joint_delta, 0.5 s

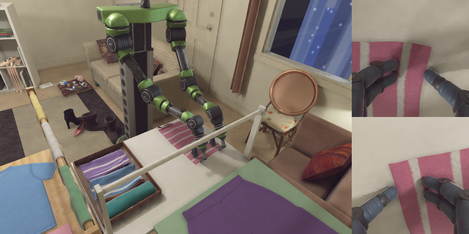R joints -14 42 47 -13 -52 -156, 751 -51 18, -1 0 -100, -100 7 1, 37, tips 0 -27 146, 12 27 147, -12 27 147. L joints -13 39 53 -12 -54 -164, 745 113 17, -1 0 -100, 100 1 -1, 37, tips 0 28 146, 12 -27 147, -12 -26 147. Torso joints 551. Base. Camera 1385 -756 1004, -63 51 -59, 60 80 5

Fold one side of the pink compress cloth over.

R500501497501501500479t500511500i500489500m500489500 L500501498500501500479t500489500i500510500m500511500 B500500500
